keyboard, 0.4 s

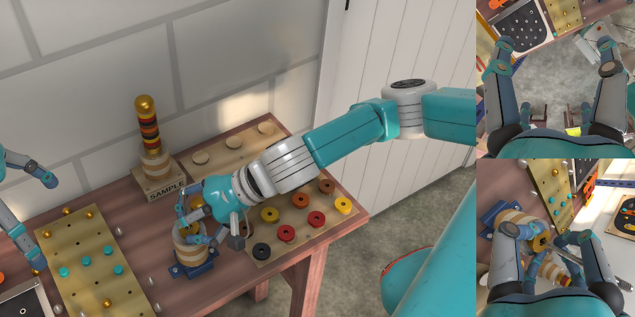R -104 703 494, -79 61 -4, -48 -57 67, 21, tips 0 -29 121, 6 0 113, 0 6 113, -28 0 123. L -263 445 313, 0 100 0, 61 0 79, 126, tips 0 73 123, 73 0 123, 0 -73 123, -73 0 123. Camera 819, -1 74 67, 100 2 0

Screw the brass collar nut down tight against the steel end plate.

R> d1 w2 e16 x14
